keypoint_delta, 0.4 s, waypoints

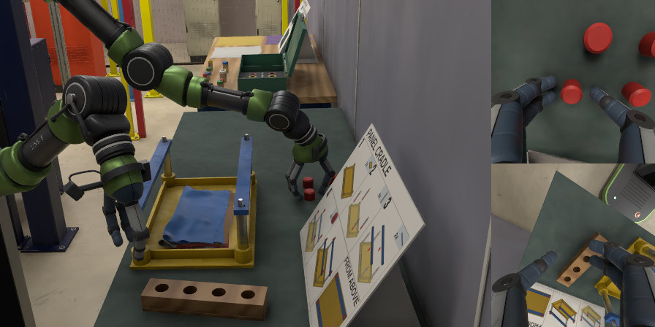R -204 471 773, 0 100 0, -54 0 84, 41, tips 0 -30 145, 12 29 147, -12 29 146. L 139 647 1284, 0 100 0, 97 0 25, 44, tips 0 31 146, 12 -30 147, -12 -30 147. Base. Camera 668, -2 40 92, 100 4 0

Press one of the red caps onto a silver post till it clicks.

R500500500502500496498500504t500500500i500500500m500500500 L500501500490499498509499502t500497500i500505500m500503500
